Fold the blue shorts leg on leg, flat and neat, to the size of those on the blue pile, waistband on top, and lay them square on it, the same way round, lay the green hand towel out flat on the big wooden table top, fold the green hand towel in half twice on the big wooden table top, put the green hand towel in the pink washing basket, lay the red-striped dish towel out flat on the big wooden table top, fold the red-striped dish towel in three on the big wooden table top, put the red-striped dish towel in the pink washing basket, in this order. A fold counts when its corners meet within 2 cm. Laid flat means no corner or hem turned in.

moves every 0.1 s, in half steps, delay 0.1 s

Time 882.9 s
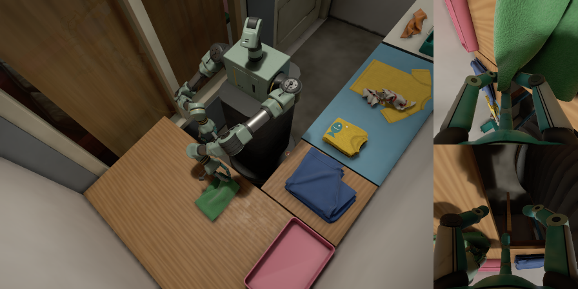C562 R440836432518596481596487524067t500458647i536521647m464521647e398814496 L460839369565558450433574499003t500510647i505490643m493497647e476760384

L495472493505500507500
L493468491507500509500
L490464488509500510500
L488464488508500512500
L486466487508500512500
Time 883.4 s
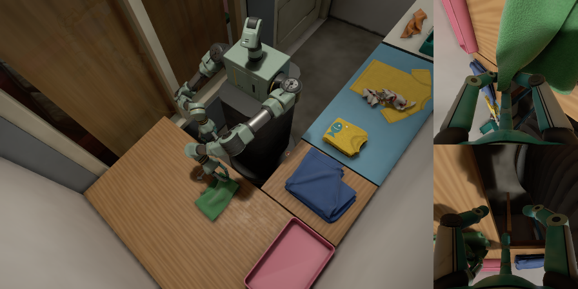C562 R440836432518596481596487524067t500458647i536521647m464521647e398814496 L458833367561564453429570502003t500510647i505490643m493497647e478754381

L486466487506502513500
L486468489504504513500
L486470489502504514500
L484472489502504514500
L484474489503502517500
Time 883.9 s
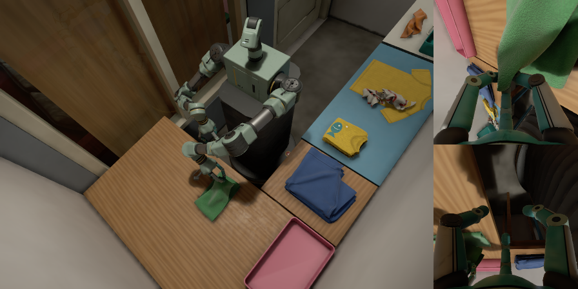C562 R440836432518596481596487524067t500458647i536521647m464521647e398814496 L454827364554571454422563506003t500510647i505490643m493497647e482748377

L482472487503502517500e519492483
L482474489503502517500
L482474489502504514500
L482476489502504514500
L482476489501504516500
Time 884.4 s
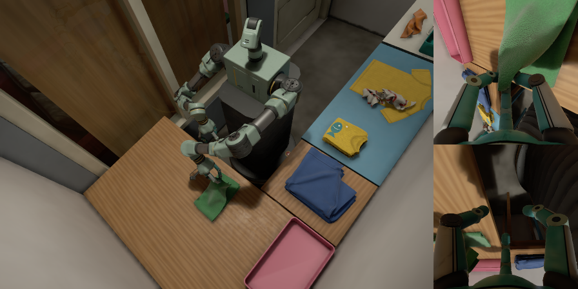C562 R440836432518596481596487524067t500458647i536521647m464521647e398814496 L449822362544578455416553509003t500510647i505491643m493497647e486746374

L482476489503504517500
L480476488503504517500
L480478486501504516500
L480478486501504516500
L480478486501504516500
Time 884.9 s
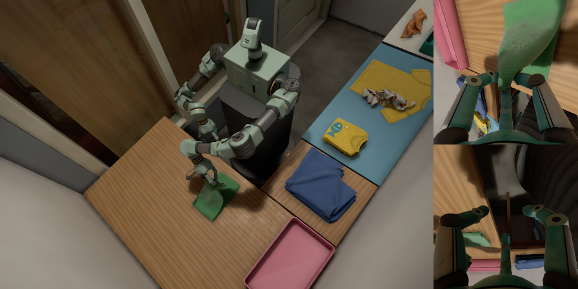C562 R440836432518596481596487524067t500458647i536521647m464521647e398814496 L444817359533583455410542512003t500510647i505491643m493497647e490743371

L480476486503502517500
L479478482501502516500
L477476480501504516500
L475476478501504516500i479519480
L475474478501504516500
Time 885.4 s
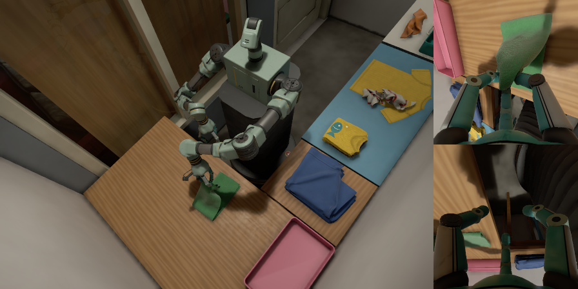C562 R440836432518596481596487524067t500458647i536521647m464521647e398814496 L438813355522587455406531515003t500510647i505491643m493497647e493742369

L475476480501504516500
L475478480501504516500
L478480484501504516500
L482482485501504516500
L485486491501504516500
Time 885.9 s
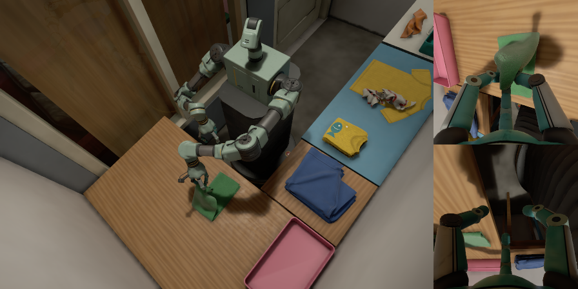C562 R440836432518596481596487524067t500458647i536521647m464521647e398814496 L432809350510589456404520518003t500511647i505491643m493497647e495741367

L489490496502504514500
L495496507505500509500
L500502514506498501500
L506508525509496497500
L510512534511496494500
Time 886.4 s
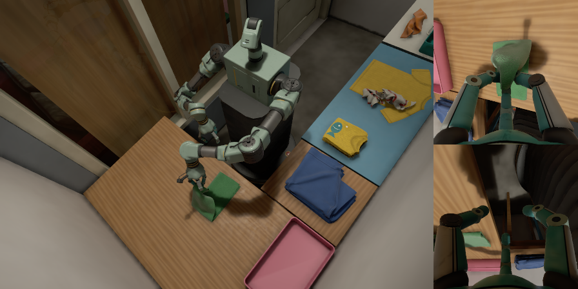C562 R440836432518597481596487524067t500458647i536521647m464521647e398814496 L430808351504591459403513519003t500511647i505491643m493497647e497742366

L517514541511494494500
L519516542511494494500
L522516540511494494500
L520516536511496494500
L521514532512496492500
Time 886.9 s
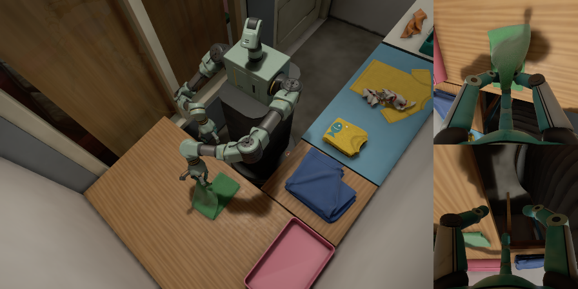C562 R440836432518596481596487524067t500458647i536521647m464521647e398814496 L433812359510594467403516517003t500511647i505491643m493497647e496744367

L522516528513494492500
L522516528513494492500
L520516526513494492500
L520514526512496492500
L519512521512496492500
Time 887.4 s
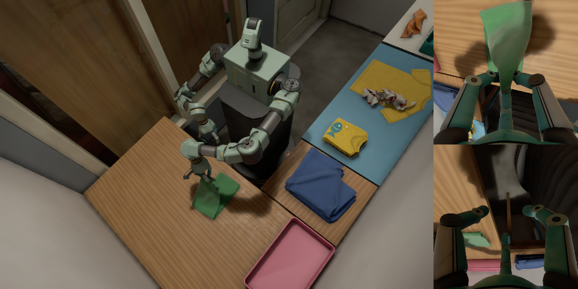C562 R440836432518597481596487524067t500458647i536521647m464521647e398814496 L438816365516596476403520514003t500511647i505491642m493497647e496746366

L515508517
L512506512507498497500
hold
L505500505502498498500
hold
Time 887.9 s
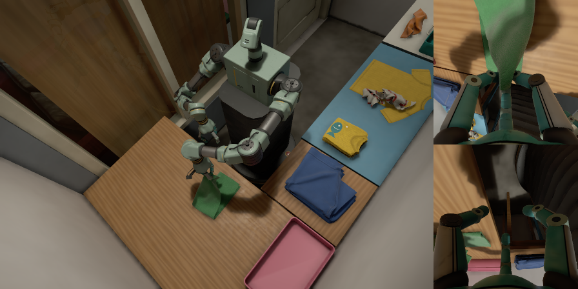C562 R440836432518597481596487524067t500458647i536521647m464521647e398814496 L440818368520596481404523514003t500511647i505491642m493497647e496748366

hold
hold
hold
L503496496500502500500
L504494490500502498500
L505492483501504496500
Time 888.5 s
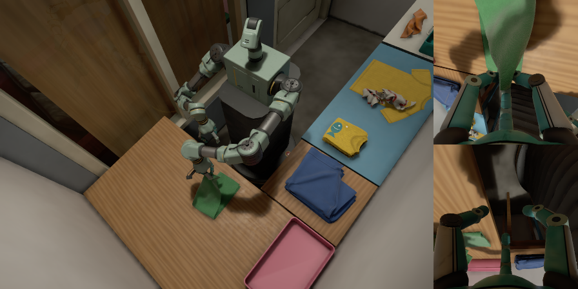C562 R440836432518597481596487524067t500458647i536521647m464521647e398814496 L440818368521596482404523514003t500511647i505491642m493497647e496747366

L506490477503506496500
L507488471503508494500
L508486465503508494500
L510486465503508492500
L510488467503510492500
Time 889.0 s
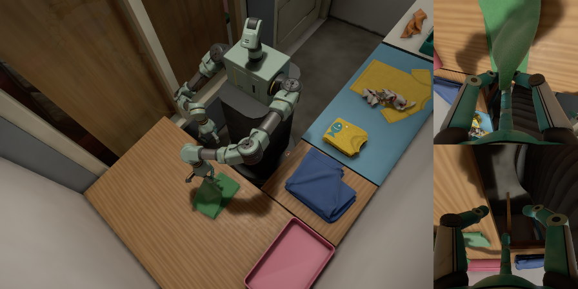C562 R440836432518597481596487524067t500458647i536521647m464521647e398814496 L441816362524596482406527519003t500511647i505491642m493497647e496745366

L509490469503510492500
L511490469503510492500
L513492472503508492500
L515492474503508492500
L516496476505510493500
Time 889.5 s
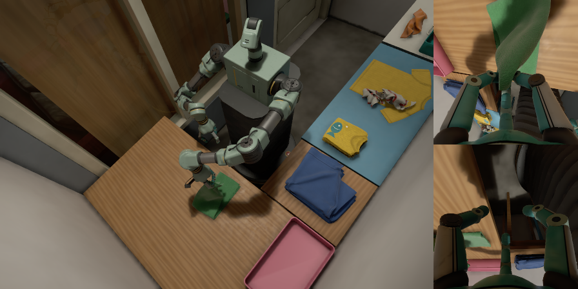C562 R440836432518597481596487524067t500458647i536521647m464521647e398814496 L443815355528595483409532526003t500510647i505491642m493497647e496744367

L516496478505510493500
L517498481505510493500
L519498481506510491500
L522498479506510491500
L522498479505510493500
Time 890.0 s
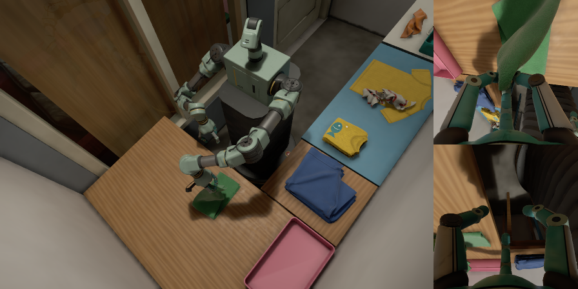C562 R440836432518597481596487524067t500458647i536521647m464521647e398814496 L447815350533593485413536534003t500510647i505491642m493498647e496743367

L522500479505510493500
L522500479505510493500
L521500481505510493500
L519500481505510493500
L519500483505510493500
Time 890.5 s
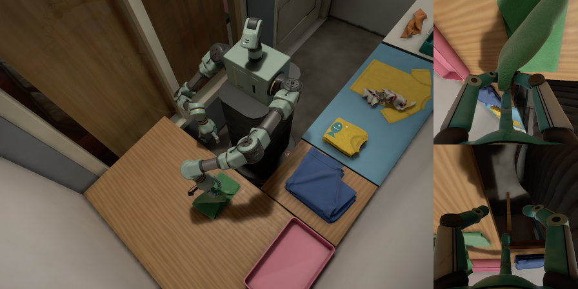C562 R440836432518597481596487524067t500458647i536521647m464521647e398814496 L451815345537592486418539542003t500510647i504491642m493498647e497743366

L517500485506510491500
L516502487506510491500
L514502488508510491500
L512502492507510493500
L509502495505510493500
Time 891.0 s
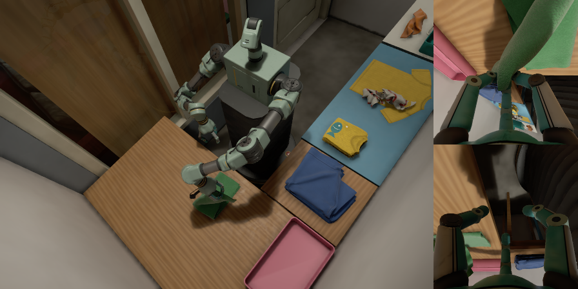C562 R440836432518597481596487524067t500458647i536521647m464521647e398814496 L454816342542590488424542550003t500510647i504491642m492498647e496744367

L508506499504508490500
L510508502504508490500
L513514508504506489500
L514520513502506488500
L518524515502504488500
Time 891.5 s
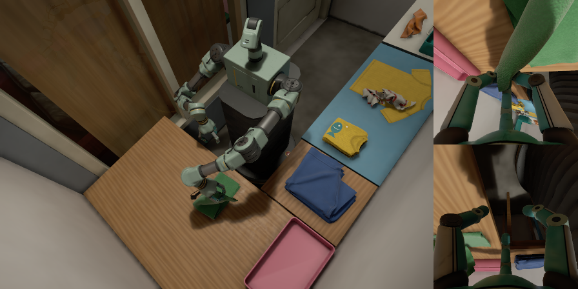C562 R440836432518597481596487524067t500458647i536521647m464521647e398814496 L456818342547587488430545556003t500510647i504491642m492498647e493746369

L518522515502504490500
L514518513501504492500
L511514510501502494500
L507508507
L505502505500500498500
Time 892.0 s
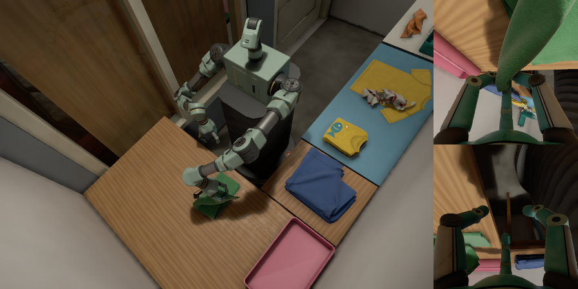C562 R440836432518597481596487524067t500458647i536521647m464521647e398814496 L459823344553584488435549558003t500510647i504491642m492498647e492749369

hold
L504496503
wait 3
L504500503
L505502505498500498500
L507506509
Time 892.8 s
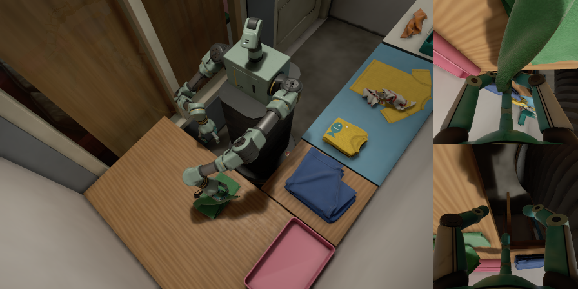C562 R440836432518597481596487524067t500458647i536521647m464521647e398814496 L459823344553584488435549558003t500510647i504491642m492498647e491749369

L508508513497498495500
L510510516497498495500e491520503
L510512516497498495500
L510512516497498495500
L510514516495498493500
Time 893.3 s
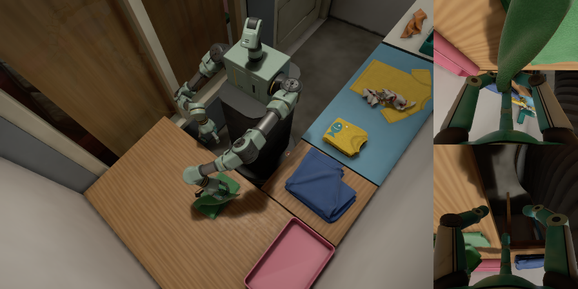C562 R440836432518596481596487524067t500458647i536521647m464521647e398813496 L460826347556582487436553556003t500510647i504491642m492498647e491751369

L509512518495498493500
L507512517495498493500
R502496500 L507510517495498493500
L507512517495498493500
L507510517495498495500
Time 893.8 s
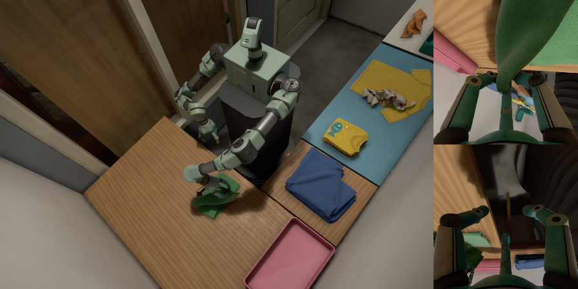C562 R440836432518597481596487524067t500458647i536521647m464521647e398813496 L461829350560578485438558553003t500510647i504491642m492498647e489753371

L507510519495498495500
L507508519493498495500
L505510519493498495500
L505508517495498495500
L504506515495496495500
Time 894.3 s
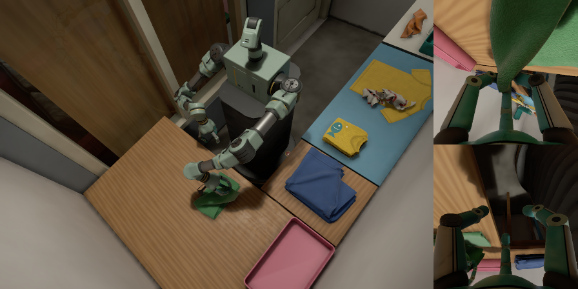C562 R440836432518597481596487524067t500458647i536521647m464521647e398813496 L462831354564575482440563549003t500510647i504491642m492498647e487755372

L504504513
L502502511496498497500
hold
L503500505
hold
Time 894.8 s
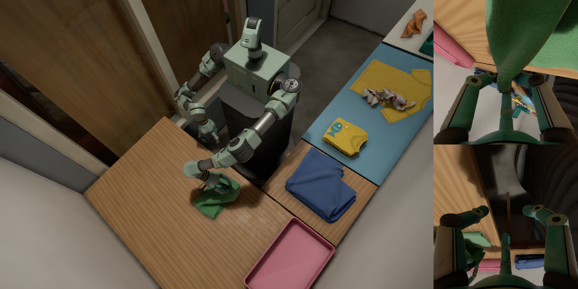C562 R440836432518596481596487524067t500458647i536521647m464521647e398813496 L462833356565573481440565547003t500510647i504491642m492498647e486756373

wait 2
L504496503
L505496505498498498500
L506496511496498497500
L506498513494496497500
L505498517492496497500
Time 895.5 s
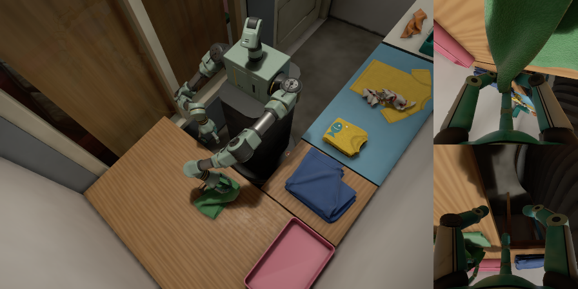C562 R440836432518597481596487524067t500458647i536521647m464521647e398813496 L463833357566572481441566545003t500510647i504491642m492498647e485756374

L507498517490494496500
L507500521490494496500
L507500521490494496500
L505500521490494496500
L505500519490494496500
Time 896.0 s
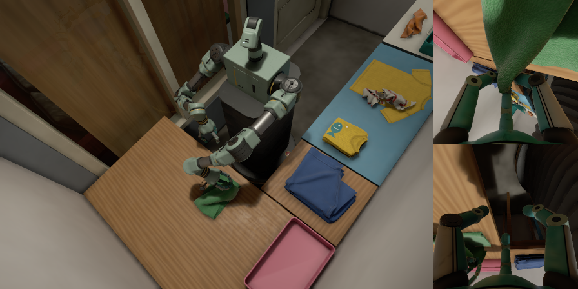C562 R440836432518596481596487524067t500458647i536521647m464521647e398813496 L463833360569569479441571538003t500510647i504491642m492498647e484756375

L503500519490494496500
L503502519490494496500
L503502519492496497500
L503502517492496497500
L502500512494496497500
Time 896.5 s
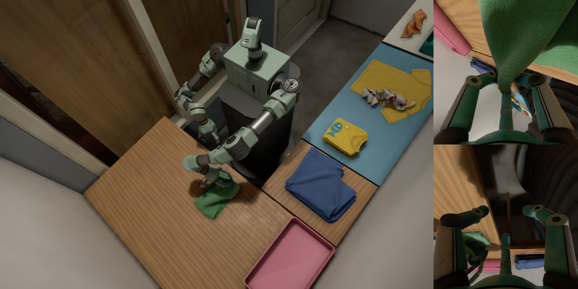C562 R440836432518596481596487524067t500458647i536521647m464521647e398813496 L464834364572566477441575531003t500510647i504491642m492498647e481758378

L502500511
hold
L503498505498500500500
hold
L504498501
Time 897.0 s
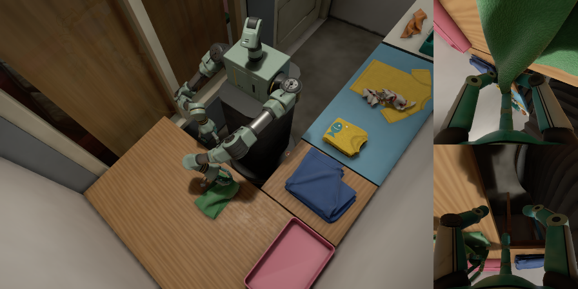C562 R440836432518596481596487524067t500458647i536521647m464521647e398813496 L464834366573564477442576528003t500510647i504491642m492498647e481758379

hold
hold
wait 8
L500494500498500502500
L496490497497500506500
L491484494494500511500
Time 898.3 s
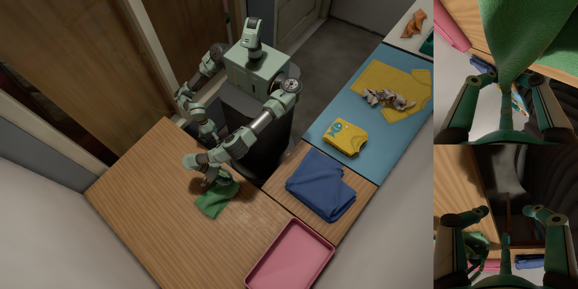C562 R440836432518596481596487524067t500458647i536521647m464521647e398813496 L463834365572565476441576527003t500510647i504491642m492498647e481758378

L487480492491500515500
L484474489488500520500
L480470486488500522500
L478466484488500524500
L477466482490500525500
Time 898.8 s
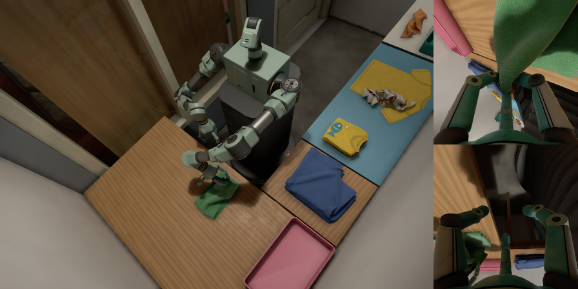C562 R440836432518596481596487524067t500458647i536521647m464521647e398813496 L459829363562573471431568522003t500510647i504492642m492498647e484752375

L477464482494500525500
L475462482495500528500
L475460480495500528500
L473460479497500528500
L473460477497500528500e528488480
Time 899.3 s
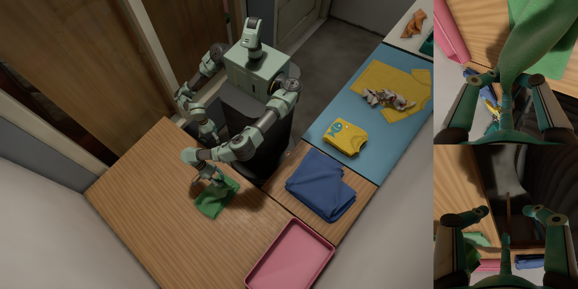C562 R440836432518596481596487524067t500458647i536521647m464521647e398813496 L452821358547582468418554519003t500511647i504492642m492498647e490746371

L474460475497502528500
L474460473497502528500
L472458471497502528500
L472458471497500528500
L473460467497500528500
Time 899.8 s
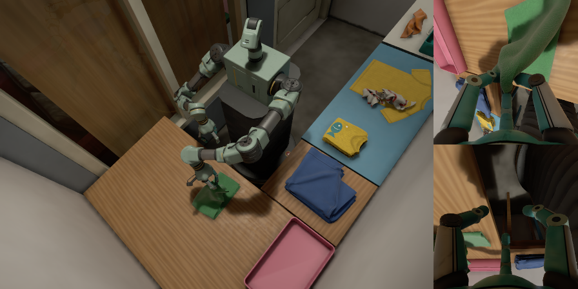C562 R440836432518596481596487524067t500458647i536521647m464521647e398813495 L445813352528590466409536519002t500511647i504492642m492498647e497743366

L472460463499500528500
L470460460501500529500
L472462461502500527500
L476466463500500522500
L483474471499502518500
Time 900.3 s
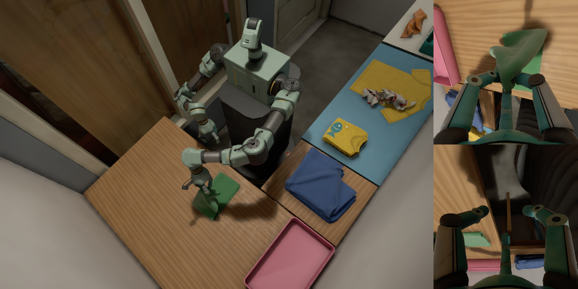C562 R440836432518597481596487524067t500458647i536521647m464521647e398813496 L438806344510594466404518520002t500511647i504492642m492498647e502741363

L487480480500500512500
L493488491501500508500
hold
hold
hold
